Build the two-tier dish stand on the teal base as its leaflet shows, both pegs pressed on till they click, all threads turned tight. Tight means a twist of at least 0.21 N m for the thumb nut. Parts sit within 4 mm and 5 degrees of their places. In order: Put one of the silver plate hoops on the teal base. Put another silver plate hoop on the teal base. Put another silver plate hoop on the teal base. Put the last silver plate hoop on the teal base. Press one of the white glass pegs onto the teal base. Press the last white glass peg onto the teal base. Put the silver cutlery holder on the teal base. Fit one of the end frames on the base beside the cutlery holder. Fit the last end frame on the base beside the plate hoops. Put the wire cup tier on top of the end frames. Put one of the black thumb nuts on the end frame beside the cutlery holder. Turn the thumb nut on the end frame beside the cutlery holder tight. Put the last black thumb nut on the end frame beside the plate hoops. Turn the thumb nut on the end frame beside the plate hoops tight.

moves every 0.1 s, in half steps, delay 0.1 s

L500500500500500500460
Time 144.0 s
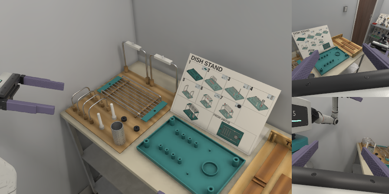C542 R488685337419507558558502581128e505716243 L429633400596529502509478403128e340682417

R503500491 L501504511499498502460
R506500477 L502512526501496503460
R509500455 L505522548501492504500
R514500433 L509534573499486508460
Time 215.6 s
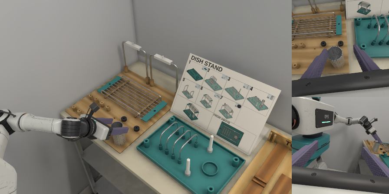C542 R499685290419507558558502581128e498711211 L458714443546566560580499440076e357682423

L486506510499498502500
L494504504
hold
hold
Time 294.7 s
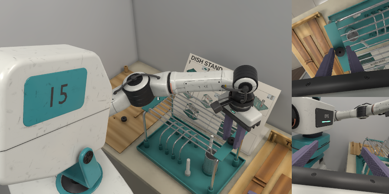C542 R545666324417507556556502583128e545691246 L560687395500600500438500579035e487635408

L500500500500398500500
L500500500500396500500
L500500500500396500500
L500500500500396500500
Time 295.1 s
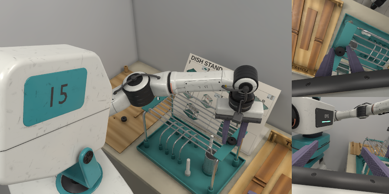C542 R545666324417507556556502583128e545691246 L560687395500600500401500511035e487635408

L500500500500396500500
L500500500500398500500
L500500500500398500500
L500500500500396500500
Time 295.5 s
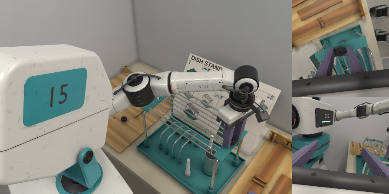C542 R545666324417507556556502583128e545691246 L560687395500600500422500437035e487634407

L500500500500396500500
L500500500501398498500
L500500500501398498500
L500500500500396500500
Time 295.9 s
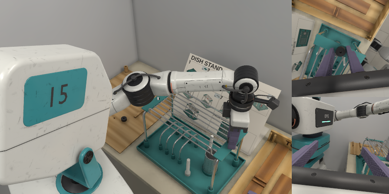C542 R545666324417507556556502583128e545691246 L560687395500600500490500400035e487634407

L500500500500396500500
L500500500500398500500
L500500500500398500500
L500500500500396500500
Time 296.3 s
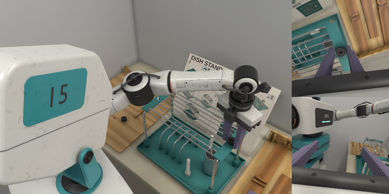C542 R545666324417507556556502583128e545691246 L560687396500600500564500423035e487633407

L500500500500396500500
L500500500500398500500
L500500500500398500500
L500500500500396500500
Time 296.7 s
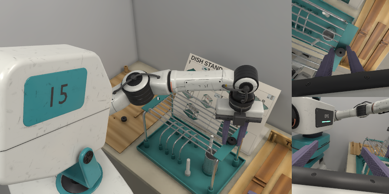C542 R545666324417507556556502583128e545691246 L560687395500600500600500492035e487633407

L500500500500396500500
L500500500500396500500
L500500500500404500500
L500500500500442500500
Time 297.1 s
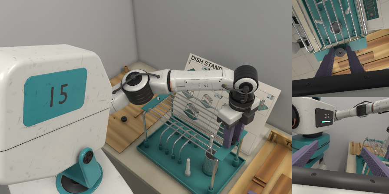C542 R545666324417507556556502583128e545691246 L560687395500600500575500566035e487632407

L500500500500480500500
hold
L500500500500500500465
hold
hold
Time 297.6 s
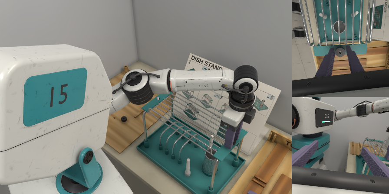C542 R545666324417507556556502583128e545691246 L560687395500600500563500578035e487632407

hold
hold
hold
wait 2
L500500500500546500500
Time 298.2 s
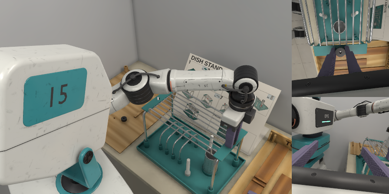C542 R545666324417507556556502583128e545691246 L560687395500600500563500578027e487632407

L500500500500590500500
L500500500500602500500
L500500500500602500500
L500500500500602500500
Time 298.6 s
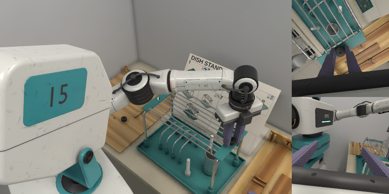C542 R545666324417507556556502583128e545691246 L560687395500600500597500525027e487632407

L500500500500604500500
L500500500500604500500
L500500500500604500500
L500500500500604500500
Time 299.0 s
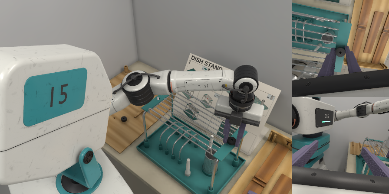C542 R545666324417507556556502583128e545691246 L560687395500600500586500449027e487633407

L500500500500602500500
L500500500500602500500
L500500500500604500500
L500500500500604500500
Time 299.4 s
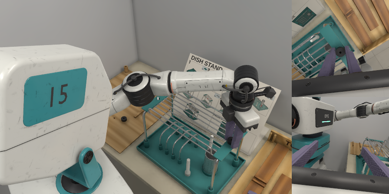C542 R545666324417507556556502583128e545691246 L560687395500600500524500403027e487634407

L499500502501604498500
L499500502501604498500
L500500500500602500500
L500500500502602501500
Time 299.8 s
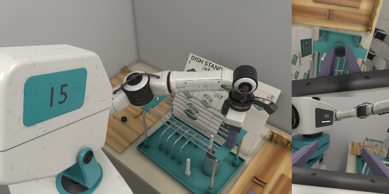C542 R545666324417507556556502583128e545691246 L560687395500600500447500415027e487634408

L500500500502604501500
L499500502500604500500
L499500502500604500500
L502500501500602500500
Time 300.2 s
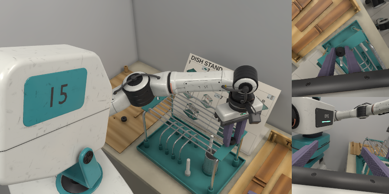C542 R545666324417507556556502583128e545691246 L560687395500600500402500479027e487635408

L502500501500602500500
L500502500500604500500
L500502500500604500500
L500500500500604500500
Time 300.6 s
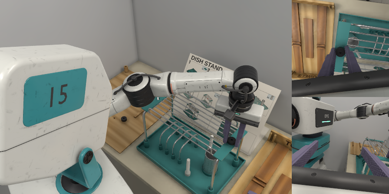C542 R545666324417507556556502583128e545691246 L560688395500600500416500555027e487635408

L502500501500596500510
L499500502500558500508
L500502500500520500500
hold
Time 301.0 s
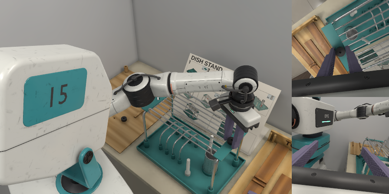C542 R545666324417507556556502583128e545691246 L560688396500600500458500591037e487635408

L500500500500492500500
L500498500500456500500
L500498500500416500500
L500500500500400500500
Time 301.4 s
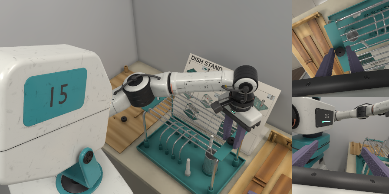C542 R545666324417507556556502583128e545691246 L560688395500600500438500579035e487635408

L500500500500398500500
L500500500500396500500
L500500500500396500500
L500500500500396500500
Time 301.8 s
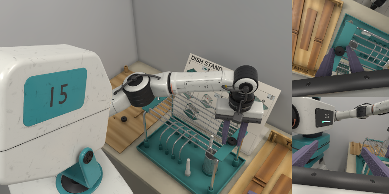C542 R545666324417507556556502583128e545691246 L560688395500600500401500511035e487635408

L500500500500396500500
L500500500500398500500
L500500500500398500500
L500500500500396500500
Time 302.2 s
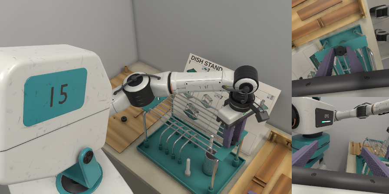C542 R545666324417507556556502583128e545691246 L560688395500600500422500437035e487635407

L500498500501396498500
L500498500501398498500
L500500500500398500500
L500500500500396500500
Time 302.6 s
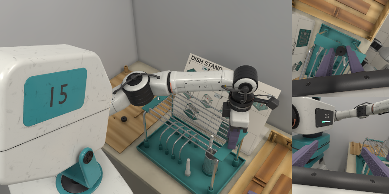C542 R545666324417507556556502583128e545691246 L560687396500600500490500400035e487634408

L500500500500396500500
L500500500500398500500
L500500500500398500500
L500500500500396500500
